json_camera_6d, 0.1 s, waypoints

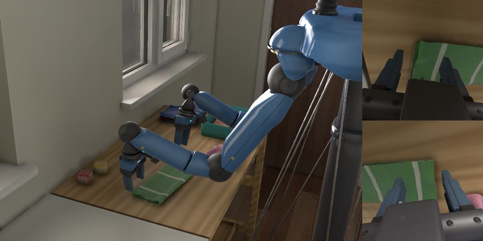R -2 98 1830, -18 96 21, 44 -11 89, 62. L -167 221 1545, 1 81 59, 47 -52 71, 62. Base. Camera 875, 4 -92 -39
{"right": {"position": [-0.002, 0.098, 1.830], "rotation": [-0.881, -0.257, 0.397, 0.435, -0.112, 0.893], "gripper": 0.062}, "left": {"position": [-0.167, 0.221, 1.545], "rotation": [-0.882, -0.269, 0.387, 0.471, -0.522, 0.711], "gripper": 0.062}, "base": [0.000, 0.000, 0.000]}

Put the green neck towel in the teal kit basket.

{"right": {"position": [-0.012, 0.111, 1.789], "rotation": [-0.884, -0.222, 0.411, 0.451, -0.175, 0.875], "gripper": 0.062}, "left": {"position": [-0.167, 0.221, 1.531], "rotation": [-0.885, -0.298, 0.358, 0.464, -0.490, 0.738], "gripper": 0.058}, "base": [0.000, 0.000, 0.000]}
